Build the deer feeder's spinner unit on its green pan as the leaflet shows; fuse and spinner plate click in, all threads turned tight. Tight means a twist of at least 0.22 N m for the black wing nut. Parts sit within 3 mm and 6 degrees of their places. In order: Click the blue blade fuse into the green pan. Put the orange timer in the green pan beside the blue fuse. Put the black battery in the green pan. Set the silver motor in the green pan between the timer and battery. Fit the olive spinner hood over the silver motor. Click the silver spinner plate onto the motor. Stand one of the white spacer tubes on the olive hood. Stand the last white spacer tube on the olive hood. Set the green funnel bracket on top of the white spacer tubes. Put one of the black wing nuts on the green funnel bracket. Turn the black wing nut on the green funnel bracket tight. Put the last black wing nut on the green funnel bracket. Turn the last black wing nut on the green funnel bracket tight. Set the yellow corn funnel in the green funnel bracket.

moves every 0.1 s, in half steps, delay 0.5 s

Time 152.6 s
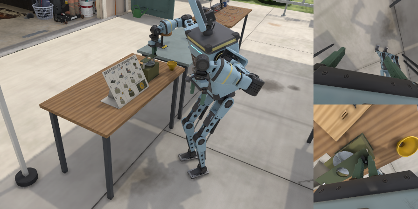C533 R500733809500600500587500549013e570663839 L563689556500600500465500594110e635663556

R500500500500606500500
R500500500500566500500e500504500
R500500500500524500500
hold
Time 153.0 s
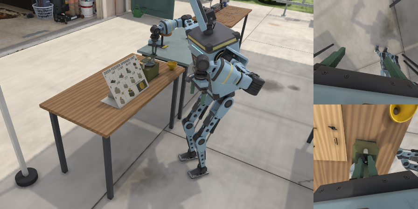C533 R500733809500600500595500468013e570663839 L563689556500600500465500594110e635662556

hold
R500500500500498500531
R500500500500488500500
R500500500500450500500
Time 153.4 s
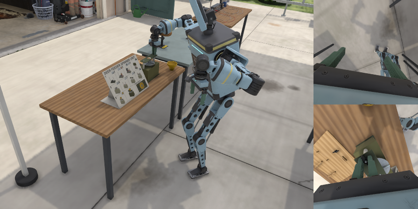C533 R500733809500600500568500426013e570662839 L563689556500600500465500594110e635662556

R500500500500410500500
R500500500500392500500e500502500
R500500500500388500500
R500500500500388500500
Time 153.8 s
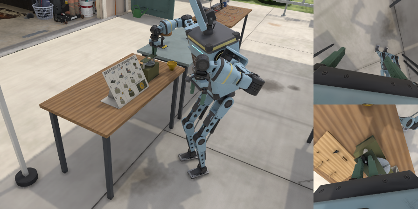C533 R500733809500600500570500428029e570663839 L563689556500600500465500594110e635662556

R500500500500388500500e500502500
R500500500500388500500
R500500500500388500500
R500500500500390500500e500502500
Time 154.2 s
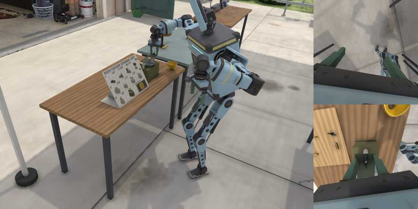C533 R500733809500600500600500493044e570663839 L563689556500600500465500594110e635662556

R500500500500390500500
R500500500500388500500
R500500500500388500500e500502500
R500500500498388499500
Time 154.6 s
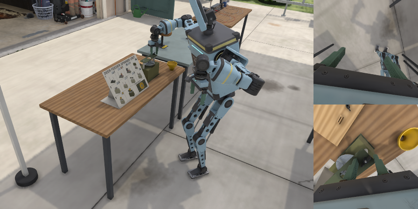C533 R500734809500600500573500569044e570662839 L563689556500600500465500594110e635662556

R500500500498388499500
R500500500500388500500e500502500
R500500500500388500500
R500500500500388500500
